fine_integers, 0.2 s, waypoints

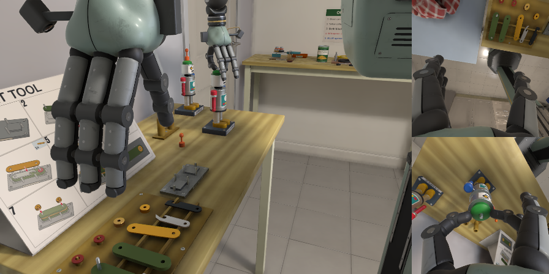R 477 -335 1062, -3 0 -100, -71 71 2, 31, tips 0 -24 129, 23 79 145, 0 24 132, -23 78 145. L 357 431 1147, 0 0 -100, 0 -100 0, 126, tips 0 76 145, 23 -74 147, 0 -74 147, -23 -74 147. Base. Camera 202 685 1269, 28 -88 -39, -96 -30 -1
47684,-33490,106209,11893,-28800,-118,3064,0,-2431,12860,2303,7885,14507,0,2403,13226,-2303,7773,14522,35660,43137,114706,31399,3,-34,12610,0,7574,14486,2303,-7401,14657,0,-7401,14657,-2303,-7401,14657,0,0,0

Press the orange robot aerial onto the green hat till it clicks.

47717,-33504,106990,11894,-28796,-115,3990,0,-3086,12908,2303,9285,13707,0,2956,13122,-2303,9023,13822,35651,43125,114713,31398,2,-46,12610,0,7573,14487,2303,-7402,14657,0,-7401,14657,-2303,-7401,14657,-3,-7,-4
